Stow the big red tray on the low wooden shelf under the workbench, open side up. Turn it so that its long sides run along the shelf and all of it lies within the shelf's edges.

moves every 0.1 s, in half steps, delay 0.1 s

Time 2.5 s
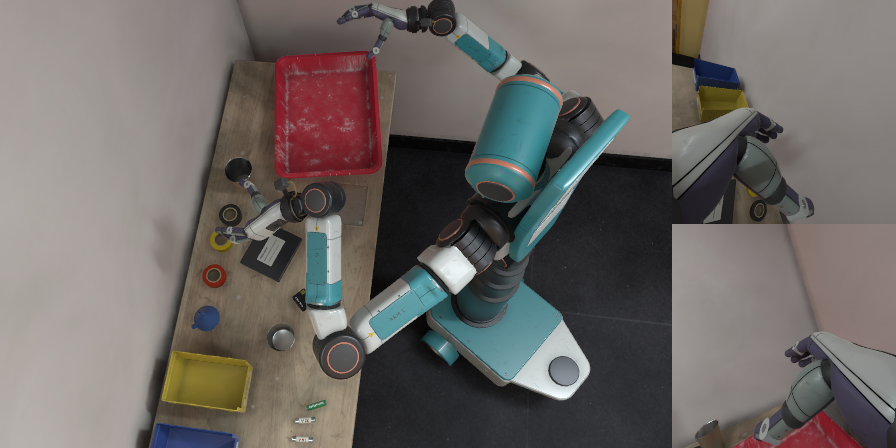C569 R494832506423537449437462568093t515490622i521603619m504605623r487605619l472601598e608876495 L427809381423531556547468582093t515510622i521397619m504395623r487394619l472399598e482829308

hold
R502500499496498502500t500504500i500497501m500496500r500496500l500498501 L500498500
R506502498491496504500t500507500i500494502m500493500r500493500l500495503 L499496498
R508506494479494507500t500510500i500491503m500490500r500490500l500493504 L500492496
R511510491469492509500t500510500i500490503m500489500r500490500l500494503 L499488492
R515512489457488511500t500511500i500489502m500489500r500489500l501493503 L498486490
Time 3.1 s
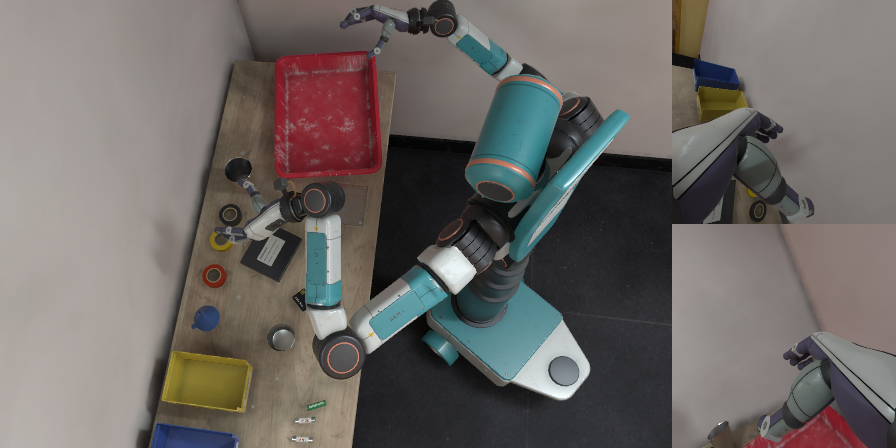C569 R496833505424525441436469570080t515500622i521594622m504595623r488595620l472595602e609879492 L426807380423531556547468582093t515510622i521397619m504395623r487394619l472399598e482828308

R517516489444484512500t500511500i500489501m500489500r500489500l501492503 L495482489
R517518489436482512500t500510500i500489501m500489500r500489500l501491503 L495478487
R516518487430480510500t500507500i500494500m500490500r500490500l500490503e494542450 L494476485
R515518485428478509500t500506500i500495500m500495500r500496500l500497501e493540447 L496474484
R515516485428476509500t500505500m500496500r500497500l500497501 L493470483
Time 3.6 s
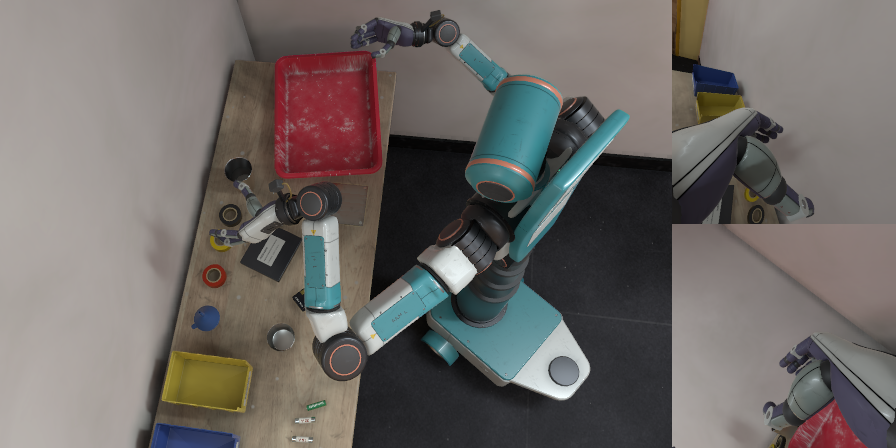C569 R500836501433482428426501568053t515513622i521581623m504580623r488580620l472583606e610887484 L425802377423532556547468582093t515510622i521397619m504395623r487394619l472399598e483826307

R514516488427476507500t500499500i500498500l500497501 L492466480
R512516488426476505500t501514497i500489499m500493499 L493466477
R511514489428476504500t500498500i500498500m500499500 L493464477
R511514491427476502500t500501500m500501500 L490462476e514464481
R510514494426476500500t499496501 L490460476e520454476
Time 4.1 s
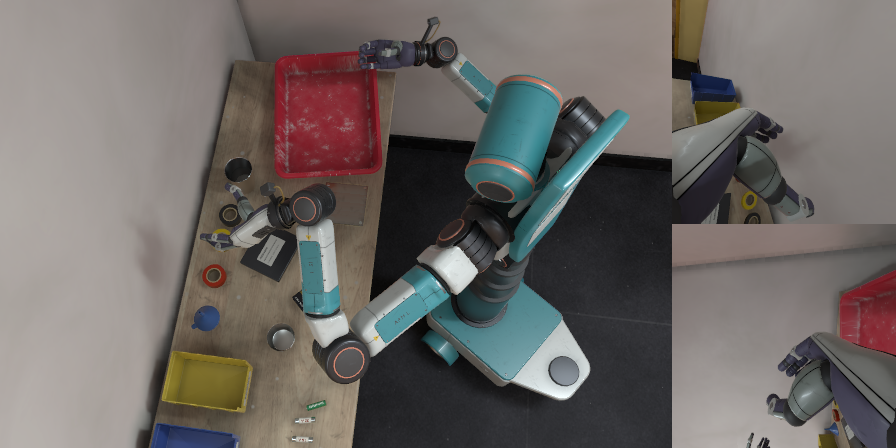C569 R504839499452428449412537531042t515518622i521575623m504576623r488579620l472580607e610897469 L422792371423532556547468582093t515510622i521397619m504395623r487394619l472399598e485820304

R508514494428476500500i500502500 L492458475e521454478
R504516494428478498500 L491456473
R502516495427478496500 L489456474
R501514493428476493500 L488454472
R503514492428474493500 L490454472
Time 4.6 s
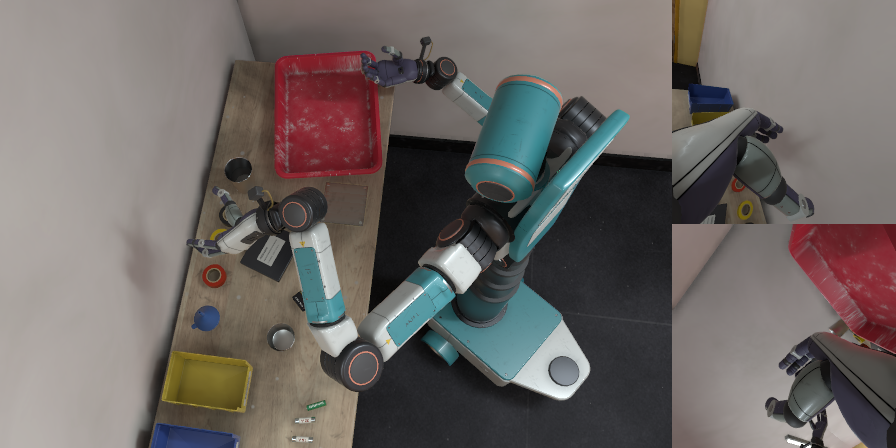C569 R506842499455411498412544481045t515518622i521577623m504577623r488579620l472580607e614900461 L419780364423532556547468582093t515510622i521397619m504395623r487394619l472399598e491807299

R501516491428474493500 L490454472
R500514489427474491500 L488454472
R500512489429472491500 L488452472
R501514487431470490500 L493452468
R500514489430470488500 L491454469
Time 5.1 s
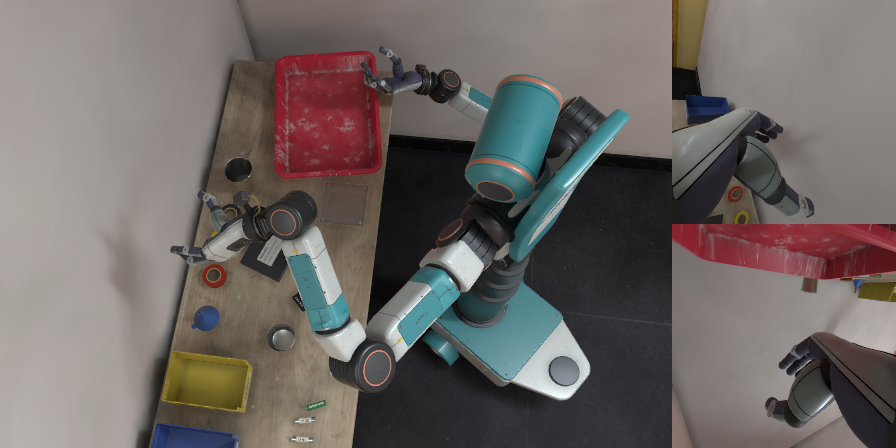C569 R505847498445426538424525440045t515518622i521577623m504577623r488579620l472580607e621899463 L416769357423532556547468582093t515510622i521397619m504395623r487394619l472399598e495799297

R499516492429472486500 L487458475
R500520496430474483500 L486456478
R503520497431474481500 L488456477
R503522497431476479500 L490458476
R505524496430480477500 L492460475
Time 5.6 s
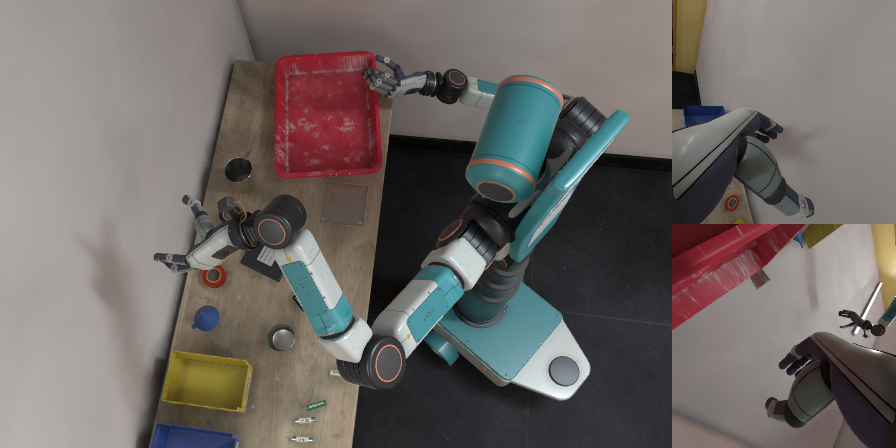C569 R504854497424470558444486419045t515518622i521577623m504577623r488579620l472580607e633889479 L413757350424532556547468582093t515510622i521397619m504395623r487394619l472399598e499790297

R507526491429484475500 L493460473
R509526490428486474500 L493462473
R511526489429492471500 L493466477
R512526486430496468500 L492468480
R512528486430500466500 L492470482
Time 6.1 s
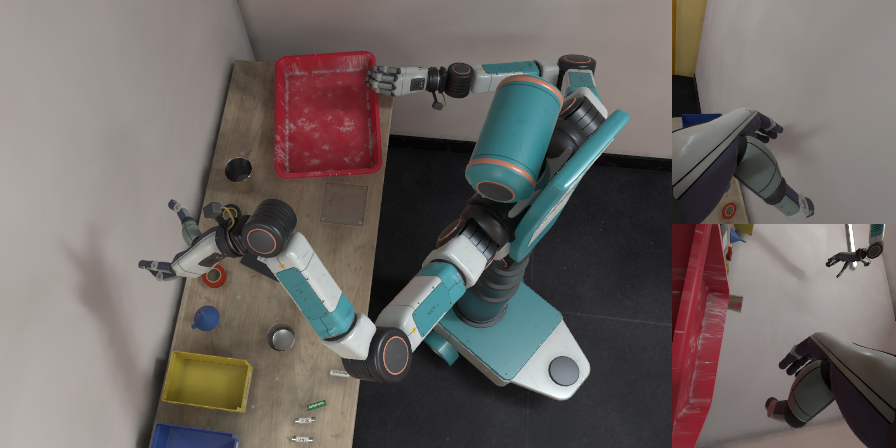C569 R506863494418528549444448436045t515518622i521577623m504577623r488579620l472580607e639871496 L410747344423532556547468582093t515510622i521397619m504395623r487394619l472399598e502783299

R512530488432504466500 L493472483
R514530488435508464500 L494476485
R514530488442510464500 L496478486
R512524488452510468500 L497482488
R511518491461510473500 L496486491
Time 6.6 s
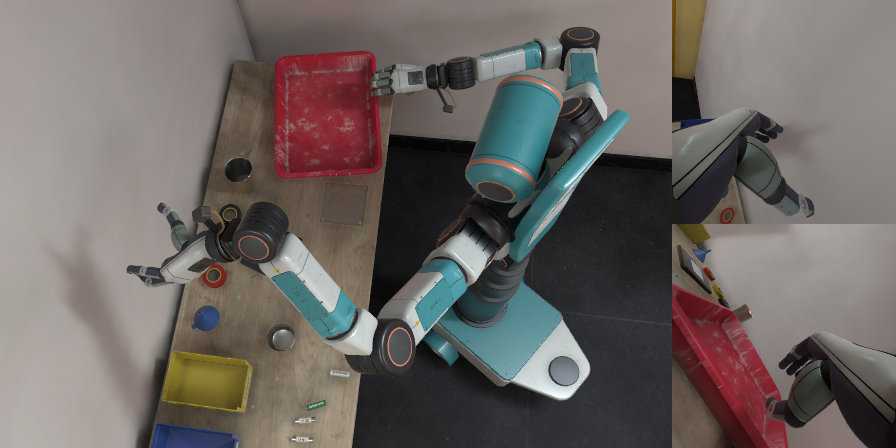C569 R511874490440577520420444478045t515518622i521577623m504577623r488579620l472580607e638855507 L409740339423532556547468582093t515510622i521397619m504395623r487394619l472399598e504777301

R508514494472506479500 L497488493
R507508495483504485500 L500492496
R503504497492502492500 L501496497
R501500497
R500500500500500500500
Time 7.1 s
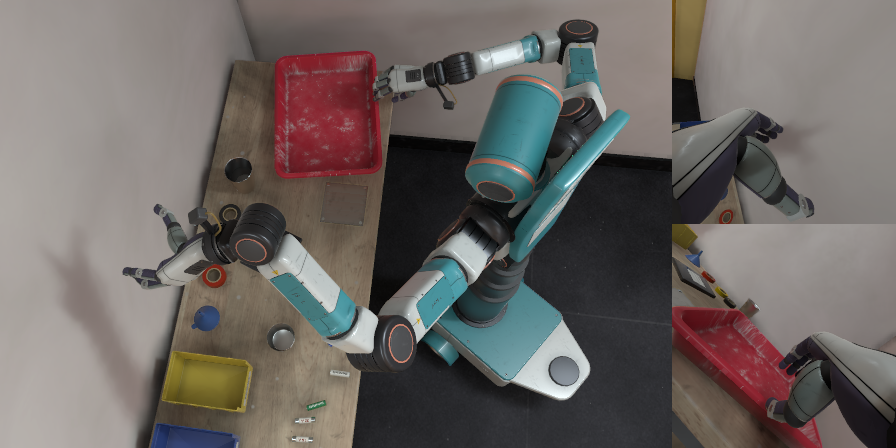C569 R513877488450586510413451489045t515518622i521577623m504577623r488579620l472580607e637852508 L408739338423532556547468582093t515510622i521397619m504395623r487394619l472399598e504776302

L500498500
hold
hold
hold
R497508499
R494520500
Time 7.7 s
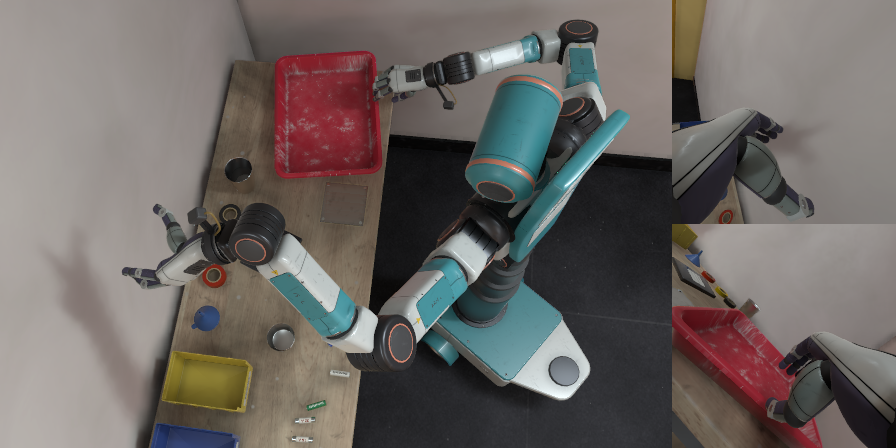C569 R512877488450586510414451489045t515518622i521577623m504577623r488579620l472580607e636853508 L408738338423532556547468582093t515510622i521397619m504395623r487394619l472399598e504776302

R490534502
R486540504t500502500i500498500m500498500r500498500l500498500
R485542500t500506500i500495500m500495500r500494500l500495501
R485542500t500509500i500492500m500492500r500491500l500492501
R485542500t500511500i500490500m500490500r500489500l500490501
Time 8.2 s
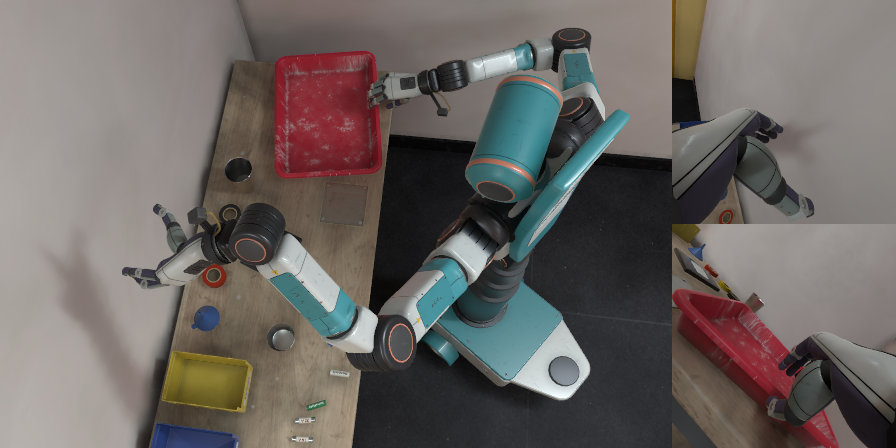C569 R509888489450586510413451489035t515523622i521573623m504573623r488573620l472575608e633859506 L408739338423532556547468582093t515510622i521397619m504395623r487394619l472399598e504776302

R482542499t500510500i500489500m500489500r500494500l500494500
R482542499t501507498i500496499m500498499r500494500l500495500
R485540500t500499500m500499500r500498500l500504500
R489532500t500501500i500498500m500498500r500496500l500501500
R493522499t500504499i500495499m500498500l500497500
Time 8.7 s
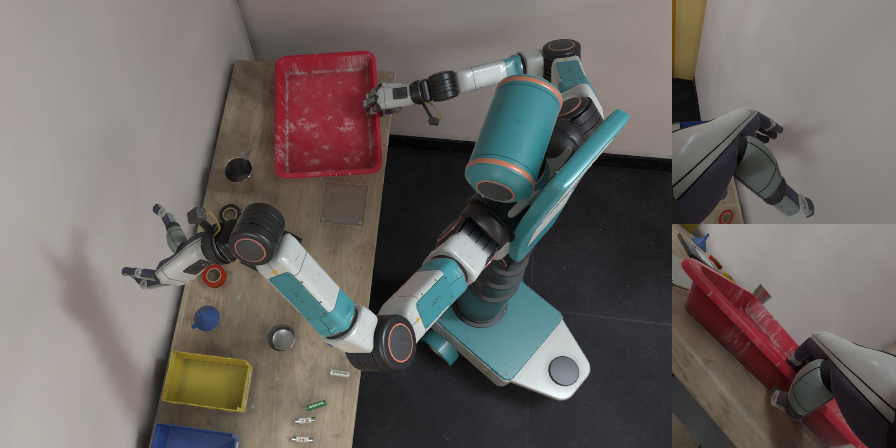C569 R504899489450586510413451489019t515531622i521565623m504565623r488565620l472571608e630865503 L408739339423532556547468582093t515510622i521397619m504395623r487394619l472399598e504776302

R497510497t502518493i499488497m500495498r500494500l500491500
Rt503527487i499483495m500493497l500492500 L502500499
Rt503521490 L500500500
Rt503518491i500488496l501497500
Rl501498500
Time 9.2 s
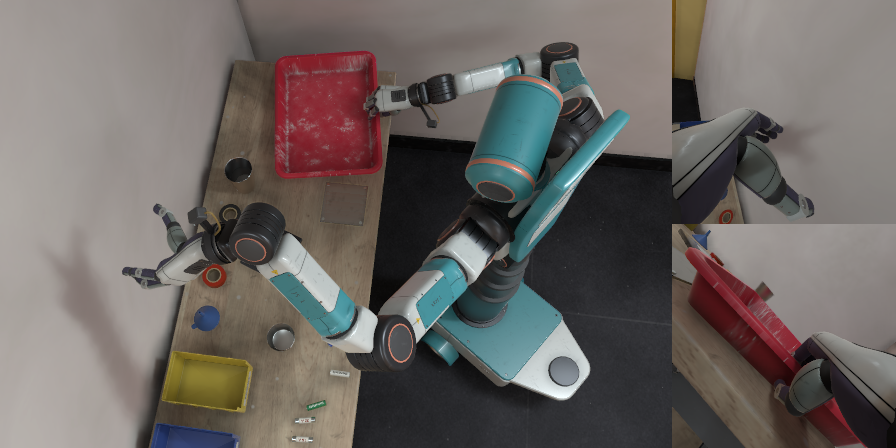C569 R504901488450586510413451489000t516542618i521556621m504557620r488559620l472562608e629866502 L408739338423532556547468583093t515510622i521397619m504395623r487394619l472399598e504776302

Rt503520490i499487495m500497499r500498500l501495499
R500500500r500497500
R501500502i499486495
Rt503520489m500497499l500501500
hold
R500498500
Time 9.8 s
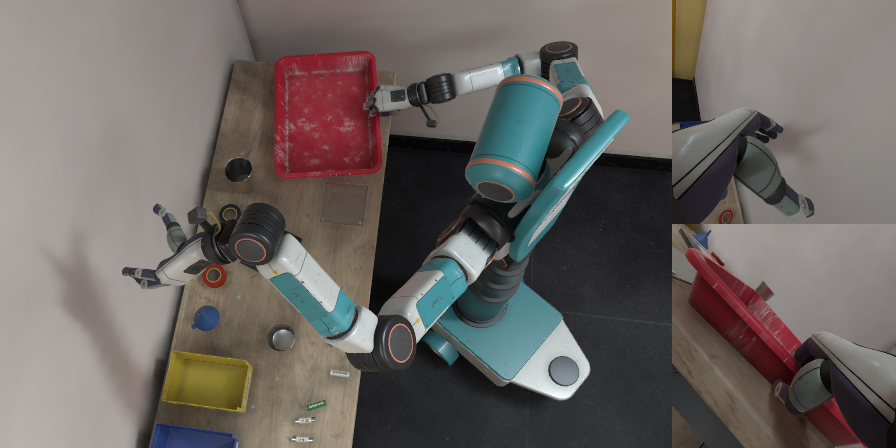C569 R504901488451587510413452489000t516543618i521556621m504556620r488556620l473559607e628866503 L408739338423532556547468582093t515510622i521397619m504395623r487394619l472399598e504776302

R502488499
R504474498
R506450500
R517434499
R544426501499496507500
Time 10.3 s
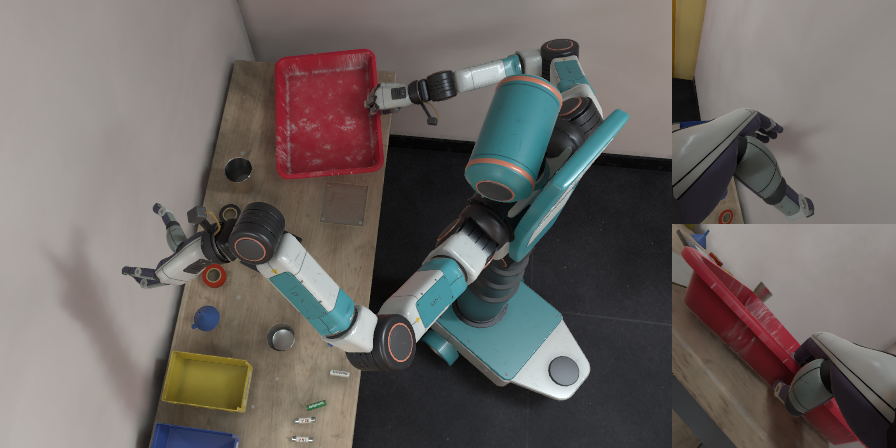C569 R505895489452587510412453490000t516540619i521555621m504555620r488556620l472562608e630862505 L408739339423532556547468582093t515510622i521397619m504395623r487394619l472399598e504776302

R571432503499494507500i499489496m501500500l501497500
R588454504499494507500
R597478503500494506500t503524487l501495499
R590488502500494506500t503524488i499490497m500498500l501493499 L503498497
R572492502
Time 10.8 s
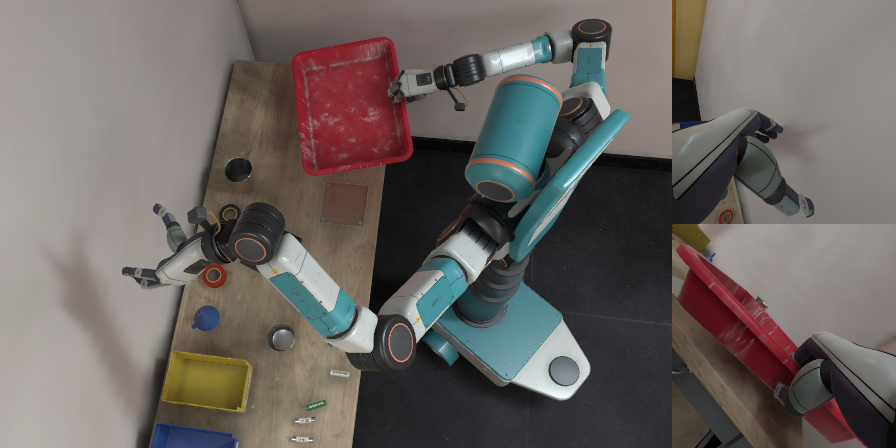C569 R523884489451587508413452486000t516540619i521555621m505555620r488556620l472563608e648849506 L408739338423532556547468583093t515510622i521397619m504395623r487394619l472399598e504776302

R551496503498496505500l501498500
R531496502 L500500500
R516494502
Rl502494499
R500496500499500507500 L503500497
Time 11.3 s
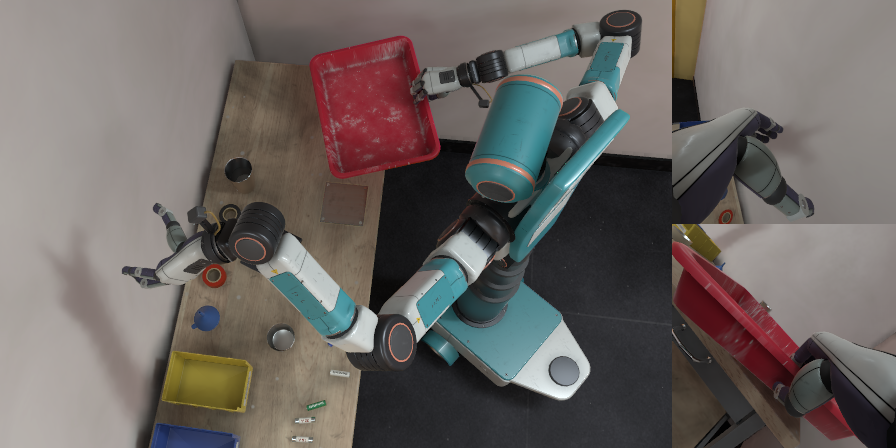C569 R536883490451587506414452484000t516539619i520555621m505554620r488556620l472563608e660839504 L408738339423532556547468582093t515510622i521397619m504395623r487394619l472399598e504776302

hold
R500494500499500509500t502525487m500499499l501498500
hold
hold
Rl501495499
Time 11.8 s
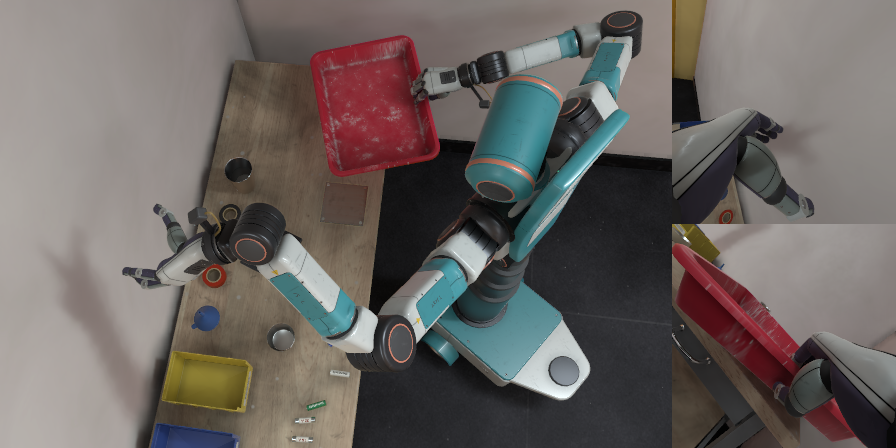C569 R536884489449586506415451484000t516539619i520555621m505554620r488556620l472563608e660840503 L408739338423532556547468582093t515510622i521397619m504395623r487394619l472399598e504776302

hold
R499494503
R499492503l501499500
hold
hold
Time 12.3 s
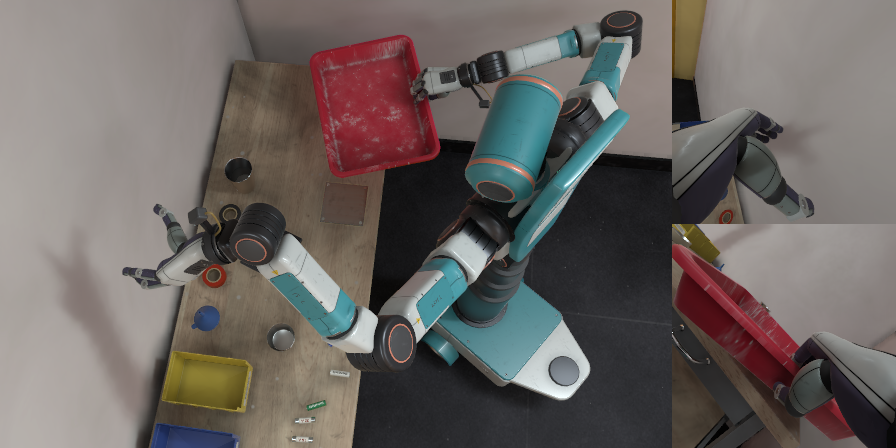C569 R536883490449586506414451484000t515539619i520555621m505554620r488556620l472562608e660839504 L408739338423532556547468583093t515510622i521397619m504395623r487394619l472399598e504776302

Rl501495499
hold
R507492501
R520488502l501498500
R542484502l501500500
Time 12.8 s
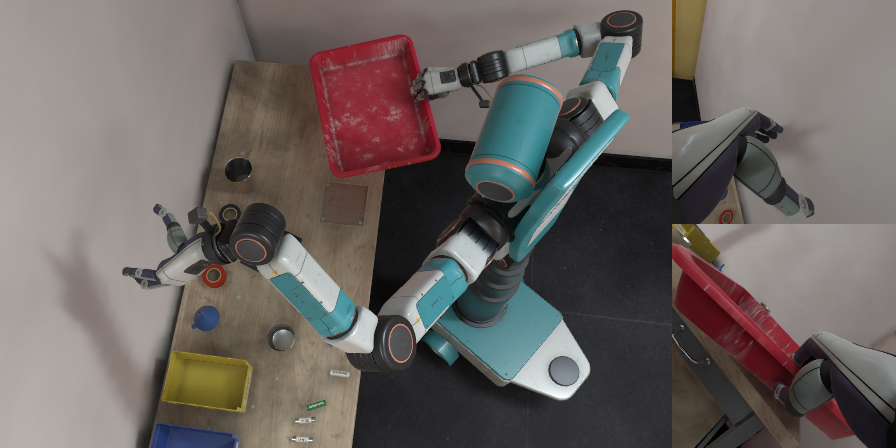C569 R537883490449586506415451484000t515539619i520555621m505554620r488556620l472561608e662838503 L408739338423532556547468583093t515510622i521397619m504395623r487394619l472399598e504776302

R564482504500502504500
R573482504498504505500i500490497l501495499 L503498497
R570486506
R561490507499500503500l500496500 L499500498e500502500
R556490509
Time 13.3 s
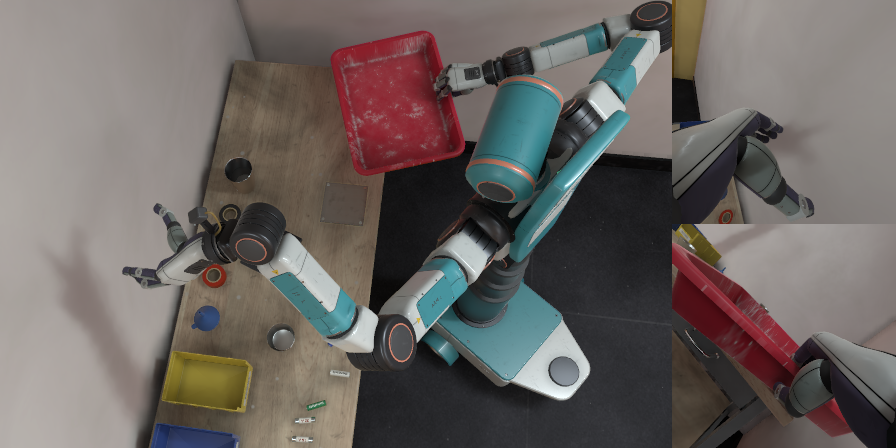C569 R555881490450586507414451485000t515539619i520555621m505554620r488556620l472562608e676819495 L408739339423532556547468583093t515510622i521397619m504395623r487394619l472399598e504777303

R558494504
R564502497t504526486l501493499
R561496496496502506500e549482445 Le500502500
R560492492497502508500e539468449 L502498499
R583500491499502509500l501498500e552464426
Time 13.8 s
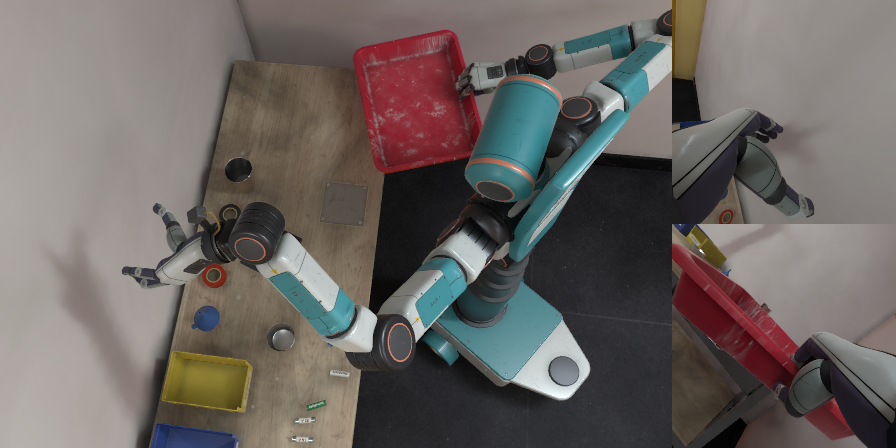C569 R568881490450587506414451486000t515539619i520555621m505554620r488556620l472560608e686814484 L408738339423532556547468583093t515510622i521397619m504395623r487394619l472399598e504776302

R605506487503502512500e568480393
R607518477e563500387
R601532471499500509500t503526486l501495499e549502399
R592548472e531506420 Le499500498
R584556473500500504500e522514439
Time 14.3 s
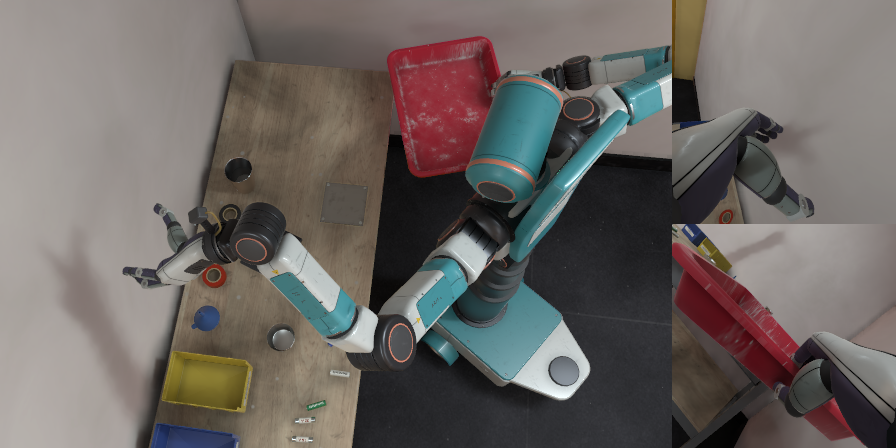C569 R592886486447584509416448486000t516539620i520555621m505554620r488556620l472563608e698811462 L408739339423532556547468582093t515510622i521397619m504395623r487394619l472399598e504776302

R569560478501500502500i501491497l501498500e512520462
R550558484e508524482
R528544490e504524494
R517528493499498503500l501494499e501518502 L503498497
R507512495e502506499
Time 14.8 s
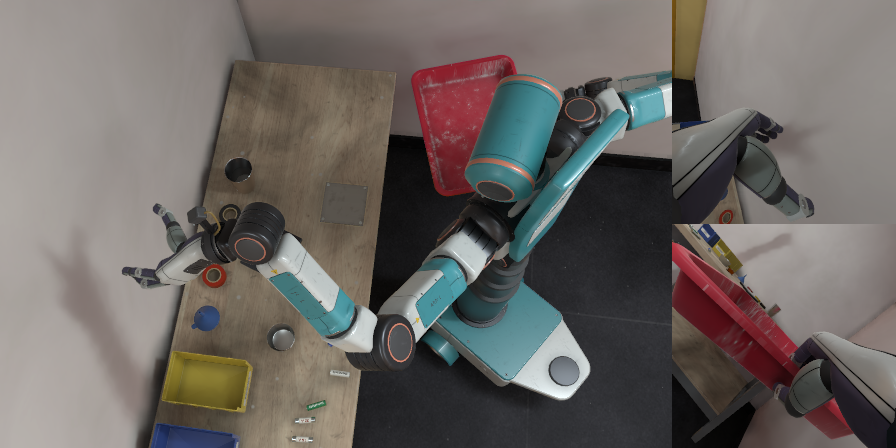C569 R608902481447584510415449486001t515539620i522555621m505554620r488556620l472564608e701816454 L408739338423532556547468583093t515510622i521397619m504395623r487394619l472399598e504776302

R502500499e503500497 L497500503
Ri499492497l501497500e503498492 L500500500
hold
Rt504527485e503502492
Rm499500500l501494499 L500500500
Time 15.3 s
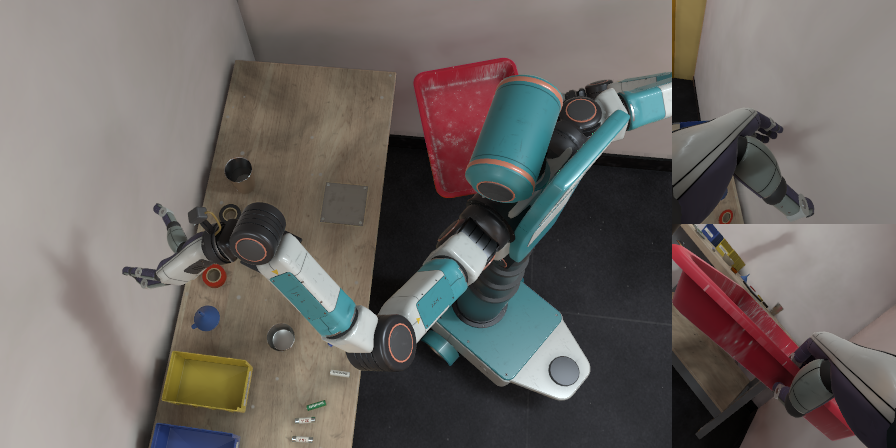C569 R609904480448585510415450486001t516539620i522555621m505554620r488556620l472564608e701816454 L408738339423532556547468582093t515510622i521397619m504395623r487394619l472399598e504776302

R500498500 L500502500
R500504500e497500508 L501506497e497512499
R502514499m501499500l501497500e493504514 L500518496e496524500
R500522500e493512509 L496530500e494532502
R499530498e492522508 L498536501e495540504
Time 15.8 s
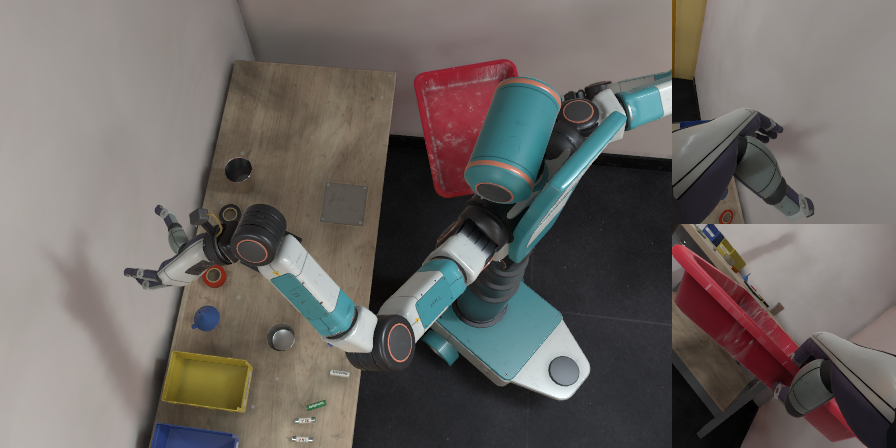C569 R609907480449585510415450486001t516539620i522556621m504554620r488556620l473562608e699818457 L408742339423532556547468583093t515510622i521397619m504395623r487394619l472399598e503781303

R499538498m500499499l501494499e491530510 L501542502e493548503
R500546500e490536513 L501550502e489556500
R502550499e490540513 L500554500e488560498
R504546498l501498500e491538510 L501550497e489556500
R500540500e492532508 L499542498e493548503
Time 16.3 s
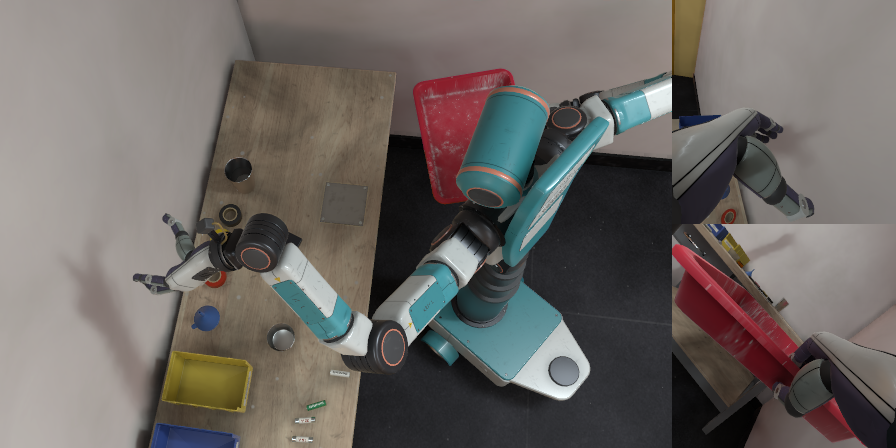C569 R609920480449585510415450486001t516539620i522556621m504554620r488556620l473561608e697828462 L407755339423532556547468582093t515510622i521397619m504395623r487394619l472399598e500796303

R498542501e490534508 L498546501e491550504
R497540499l501494499e490534508 L499546498e491552504
R499540498e490532508 L501544497e491550504
R500540500e490532506 L500544500e492550506
R502540499t504528484m500500501l501497500e490532506 L500544500e490550506
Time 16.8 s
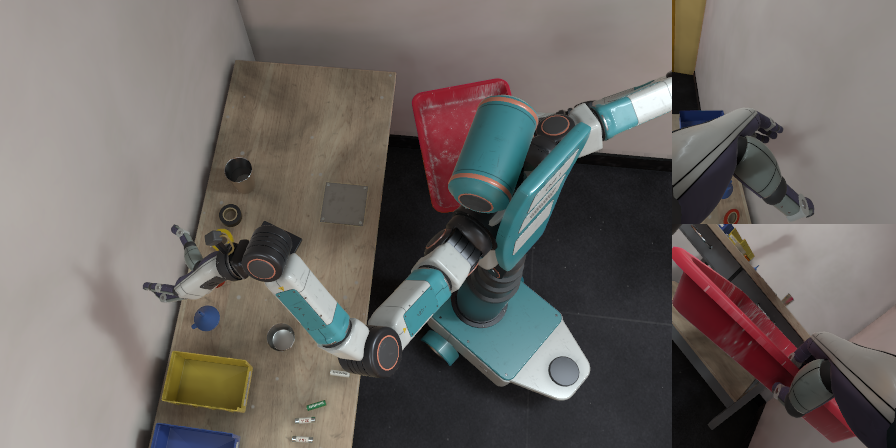C569 R609933480449585509415450486001t516538620i522556621m504554620r488556620l473561608e693837465 L407768339423532556547468583093t515510622i521397619m504395623r487394619l472399598e498811304

R502540499e490532506 L500544500499500498500e490550506
R502540499m500499499e488532507 L500544500e490550506
R502540499m500499499l501494499e489532509 L500542500e490550506
R499542498500500504500e488532512 L500544500e489554505
R499540498e488532512 L502544499e489554505
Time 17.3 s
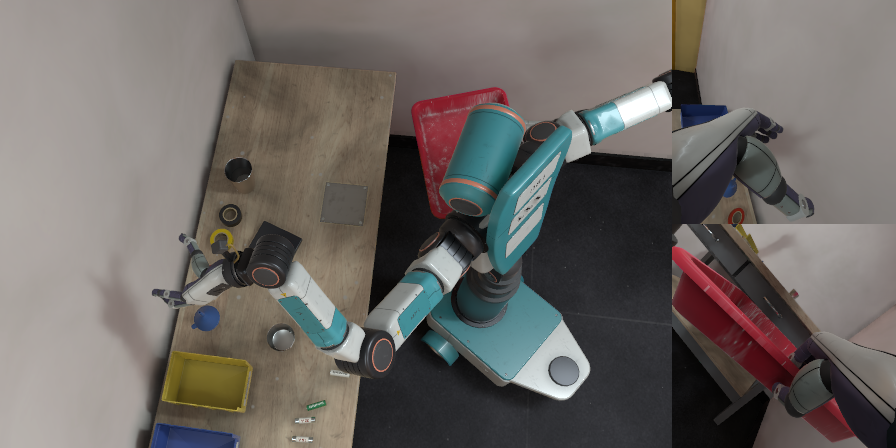C569 R609945480449585510414450486002t516538620i522556621m504554620r488556620l473562608e689847469 L407780340423533556546468583093t515510622i521397619m504395623r487394619l472399598e495825306

R500540500t505529484l500498500e486532512 L500544500e489554505
R502540499e486534514 L501544497e489554505
R500540500e485532515 L501542497e489552505
R499538498l501494499e485532515 L501540497e490550506
R500538500e484532518 L502542499e490552506
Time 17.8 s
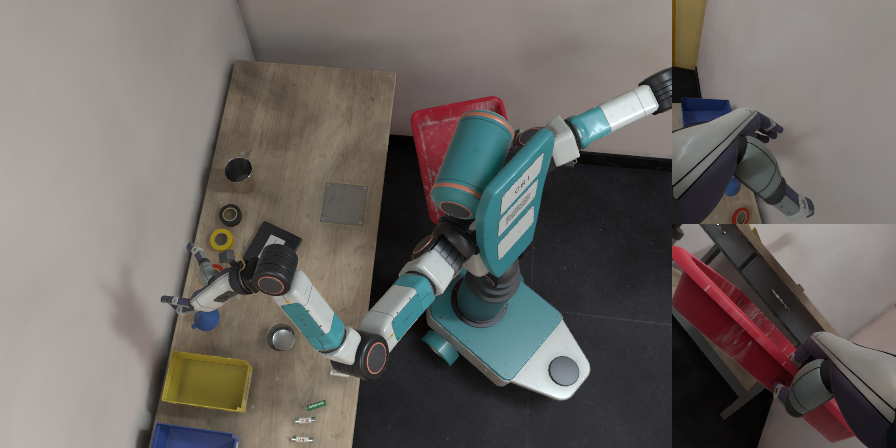C569 R609956480449586510414451486002t516538620i522556621m504554620r488556620l473563608e686854472 L407791339423533556546468583093t515510622i521397619m504395623r487394619l472399598e493837307

R500538500e482530518 L504540498e490552506
R500532500l501498500e480526519 L503534497501500502500e490548508
R500524500e479520517 L503526497e494538507
R501516497e484516520 L502518495e495526504
R501506497501500508500t505529483i498491497l500494499e490510522 L505508496
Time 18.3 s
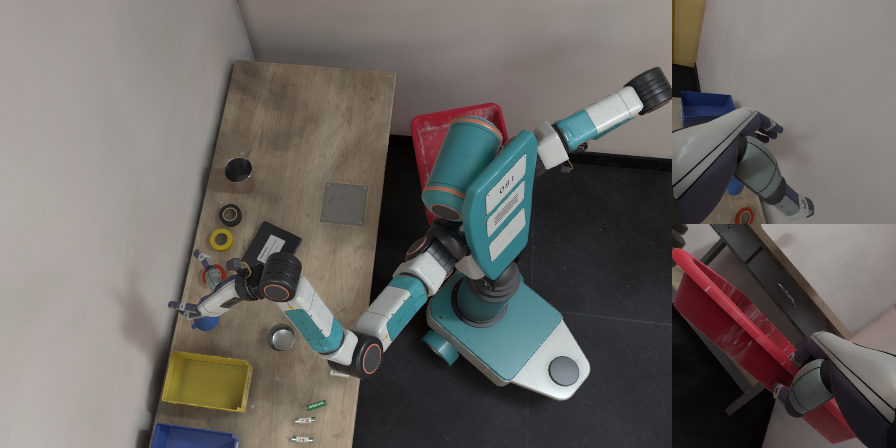C569 R609967480449586510414451486002t516538620i522556621m504554620r488556620l473563608e680863478 L407802339423532556547468583093t515510622i521397619m504395623r487394619l472399598e490851310

L505502496
R500498500
Rt505530482l501498500
hold
hold
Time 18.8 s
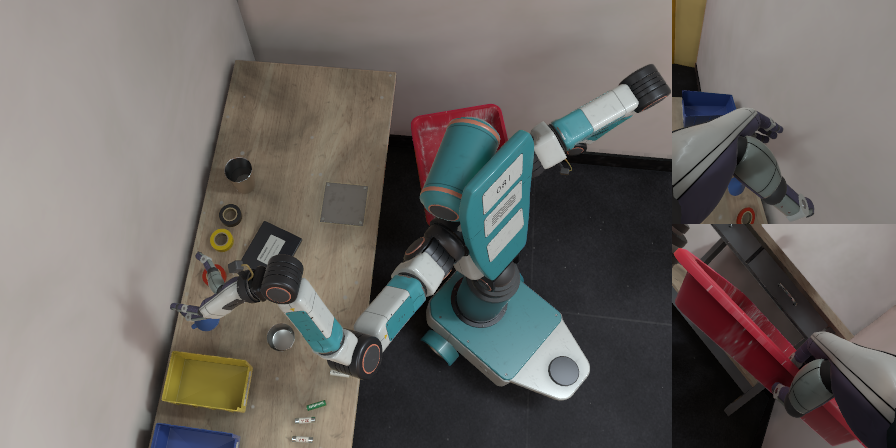C569 R609968480448585510415450485002t516538620i520557622m504554620r488556620l473562608e679863479 L408802339423532556547468583093t515510622i521397619m504395623r487394619l472399598e490851309

R498510501499496507500t504529483l501495499
R496528506497492508500
R491550510495488509500
R488566512494482507500t504530483l500499500e468572578
R478584516496476506500e447582598
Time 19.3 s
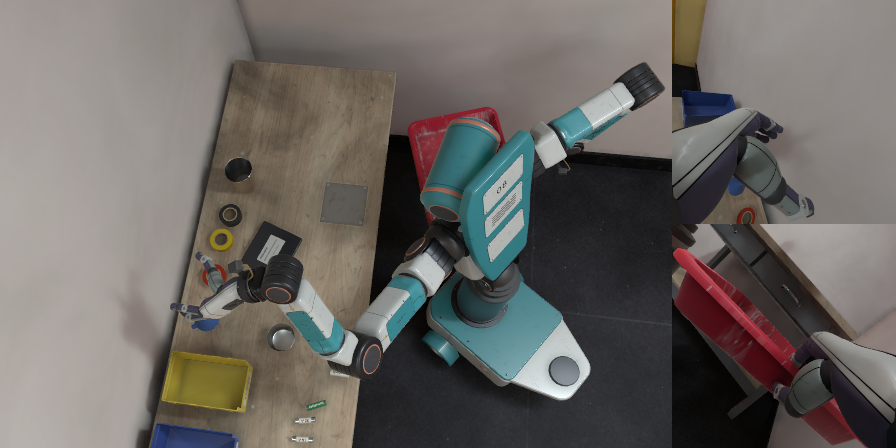C569 R607976482446584504417448481002t516538620i520557622m504554620r488556620l473561608e676874491 L408802339423532556547468583093t515510622i521397619m504395623r487394619l472399598e490851310

R470594517499472507500e437598593
R452590509499472507500t505530482l500496500e434596575
R436580498500476506500e437586557 L501500497
R421564483502482506500
R413550469500490504500l501494499
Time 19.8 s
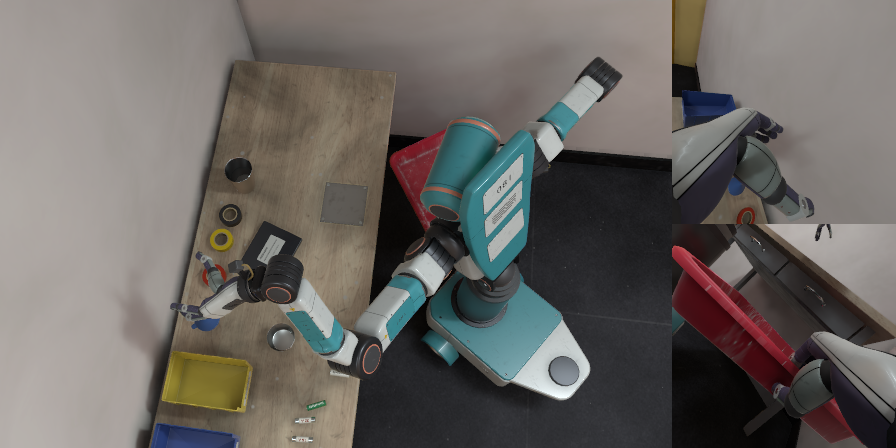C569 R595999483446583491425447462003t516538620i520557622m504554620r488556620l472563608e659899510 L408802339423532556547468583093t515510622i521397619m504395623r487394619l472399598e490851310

R408534462500494504500
R410528455498496505500
R410526451t504530482l500498500
R409524449t504531482l500499500
R410524446498504505500
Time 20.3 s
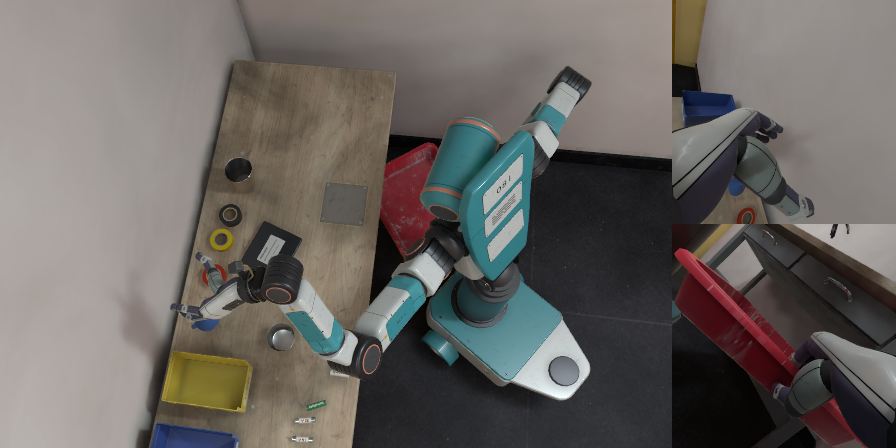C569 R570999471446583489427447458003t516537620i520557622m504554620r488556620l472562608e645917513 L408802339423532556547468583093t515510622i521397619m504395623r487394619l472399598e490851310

R413524443498506505500t504530482l501495499e452572490
R415526442496510506500
R417526441496512506500
R416526440496516506500l500498500
R411524442498520505500e465582443
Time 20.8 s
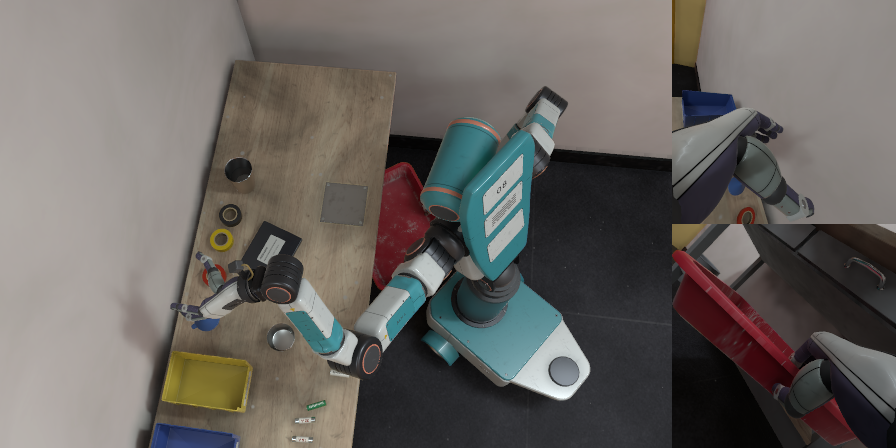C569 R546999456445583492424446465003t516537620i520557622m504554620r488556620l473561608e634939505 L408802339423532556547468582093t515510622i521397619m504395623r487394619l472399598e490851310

R406518451497524503500e459578439
R401512459499526503500t505531482l500494499e452572438
R397506472500528504500e444564443
R395500481500528504500e435554447
R393494488500526504500l501498500
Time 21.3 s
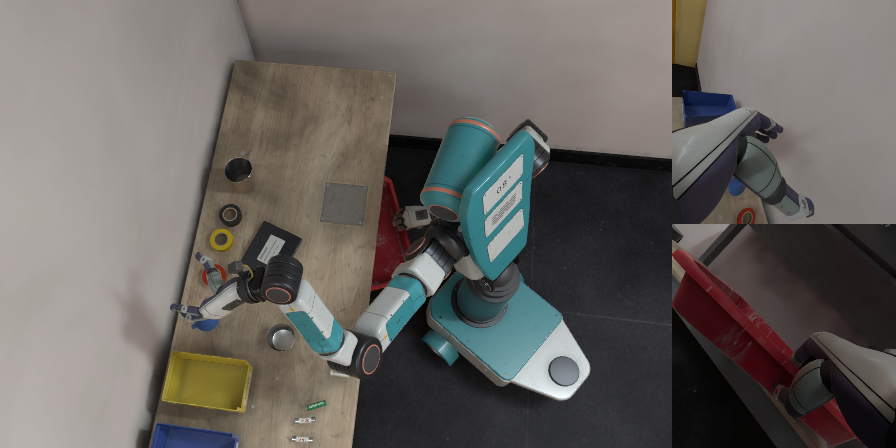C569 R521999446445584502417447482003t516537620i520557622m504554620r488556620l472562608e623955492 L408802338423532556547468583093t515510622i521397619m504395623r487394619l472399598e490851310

R393490493500524504500t505532481
R394486495500524506500t504531482l500499500
R396484494500524506500t504532481l500495499
R406482494500522506500
R422484494500520506500e431510459
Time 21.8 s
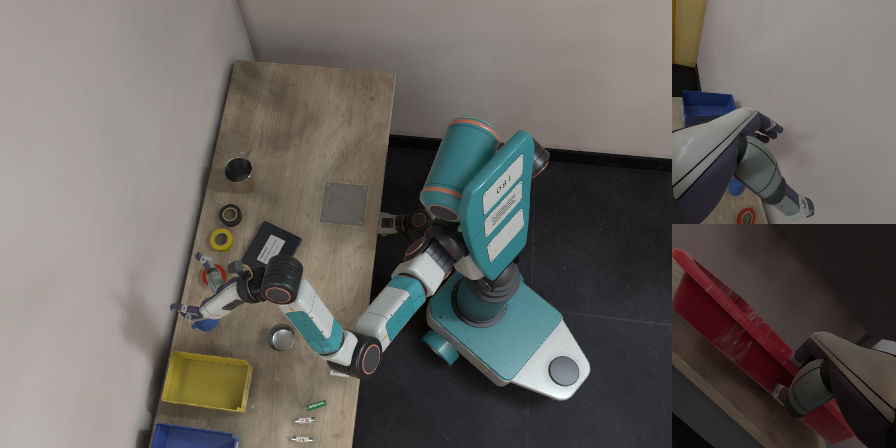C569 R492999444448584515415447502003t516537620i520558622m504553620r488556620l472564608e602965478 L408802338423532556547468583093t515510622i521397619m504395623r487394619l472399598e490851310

R446488495500514506500l500498500e449506471
R466488497500508506500l500501500e470504480
R487490499l500499500e489502489
R496492500t505531481l500496500e498500496
Re502502499
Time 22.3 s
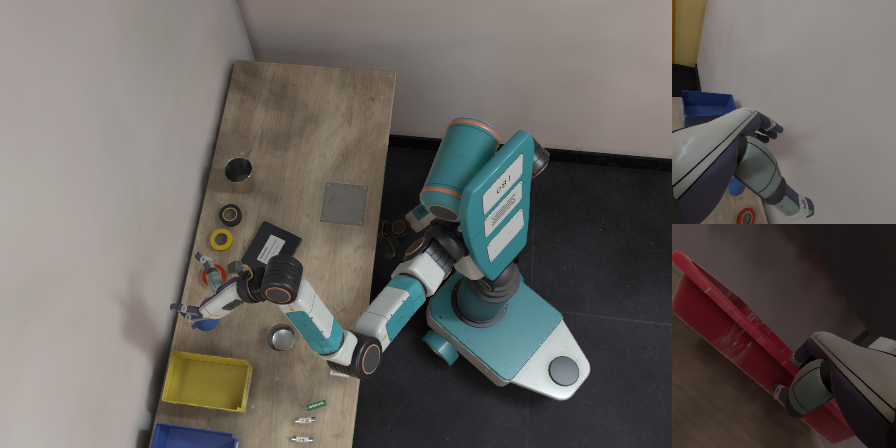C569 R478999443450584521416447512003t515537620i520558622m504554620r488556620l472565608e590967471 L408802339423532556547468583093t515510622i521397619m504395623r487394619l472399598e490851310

hold
Ri500490497l501493499
hold
hold
R502492499l500498500
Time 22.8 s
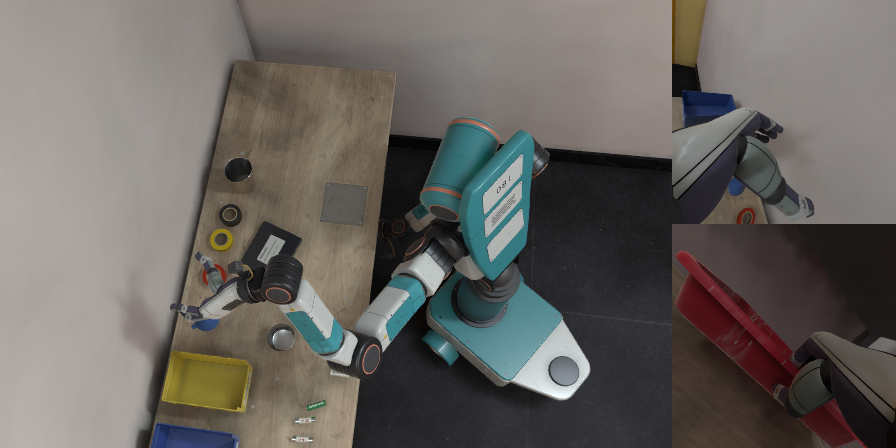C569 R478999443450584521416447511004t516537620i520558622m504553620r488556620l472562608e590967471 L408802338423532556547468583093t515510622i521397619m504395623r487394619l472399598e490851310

hold
R502494499
R502494499502500506500l501494499
L504498498
R502500499
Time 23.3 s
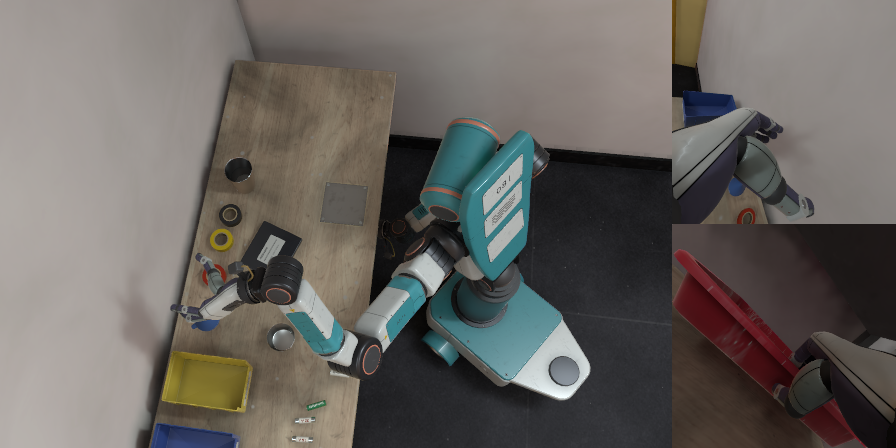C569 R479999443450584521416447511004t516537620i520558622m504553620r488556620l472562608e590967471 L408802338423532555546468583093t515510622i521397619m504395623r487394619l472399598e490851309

R503514501502500510500t504532481l500498500
R504528500504498514500
R504540498504498516500
R503540497504498514500l501495499 L502498499
R504534498503498512500
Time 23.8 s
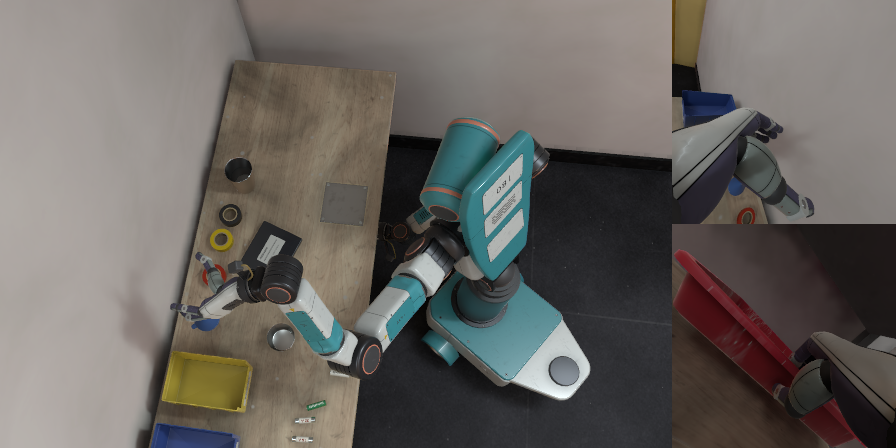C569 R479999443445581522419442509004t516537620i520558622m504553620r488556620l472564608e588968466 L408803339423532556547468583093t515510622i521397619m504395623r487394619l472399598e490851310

R504524498 L503498497
R502516499502500506500l500498500 L503498497
R499510498500500500500t502517492i500495499l500499500
R500504500t500499500i500501500l500501500
Rm500501500r500501500l499502500
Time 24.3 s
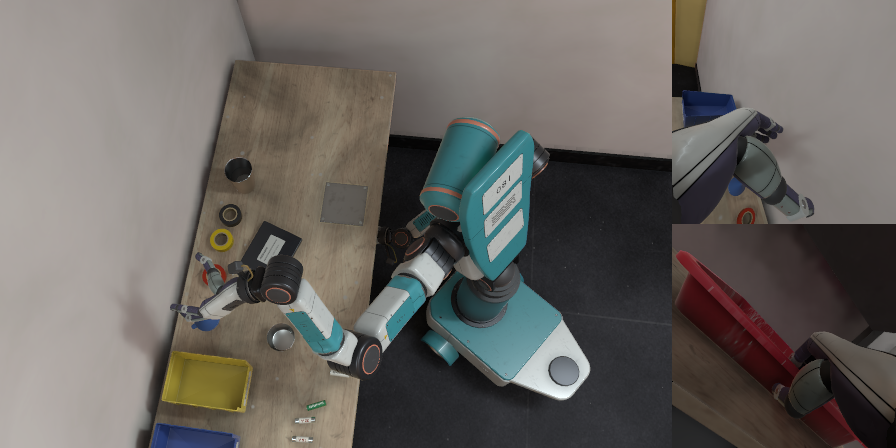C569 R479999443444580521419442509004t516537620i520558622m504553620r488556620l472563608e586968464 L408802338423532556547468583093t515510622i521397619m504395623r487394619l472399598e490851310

Rt500499500l499502500
Ri500501500m500502500r500502500l499503500
Rt500500499i500502500m500502500r500502500l500503500
Rt500496500i500506501m500506501r500506500l500505500
Rt500493501i500508501m500509502r500508499l501505500 L500498500
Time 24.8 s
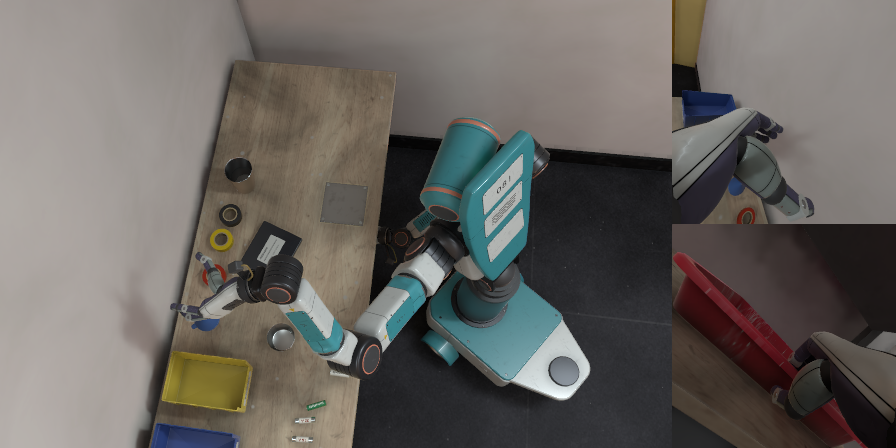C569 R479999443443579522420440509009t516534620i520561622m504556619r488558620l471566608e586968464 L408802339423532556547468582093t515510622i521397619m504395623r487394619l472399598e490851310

Ri500506500m500509502r500508500l500505500
R502498499t499498501i501502500m500505502r500505500l500502500
R506488500t499496501i501503500m500506502r500506500l500502500
R510476498t500498501i500501500m500504501r500503500
R514462498t500495500i500504500m500506500r500505500l501503500 L502498499
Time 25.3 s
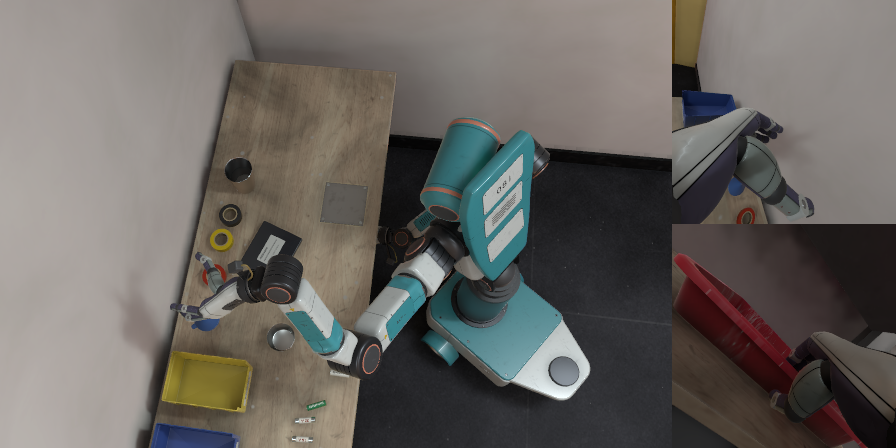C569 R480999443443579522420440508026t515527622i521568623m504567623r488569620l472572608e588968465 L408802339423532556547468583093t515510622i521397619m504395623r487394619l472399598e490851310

R519452499t500499500i500501500m500501500r500501500l500501500e534498525
R523448497t500497500i500503500m500504500r500503500l500502500e535496527
R523446497t500499500i500501500m500501500r500501500l500501500e536498524
R527446497t500496500i500504500m500505500r500504500l500504499e537498521
R533448497t500493500i500507500m500507500r500507500l500506499e540496522
